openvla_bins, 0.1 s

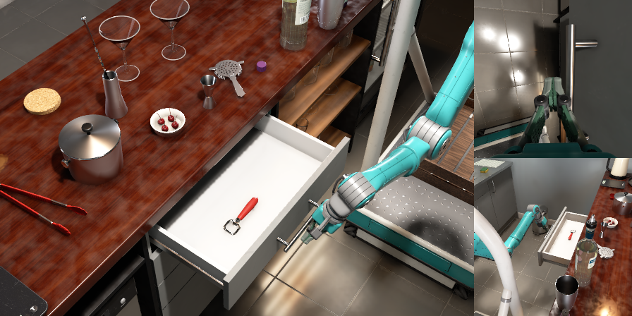R 192 215 1685, -44 58 69, -75 -66 8, 0. Camera 2187, 0 -66 -75

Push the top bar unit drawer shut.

118 123 133 128 128 128 0
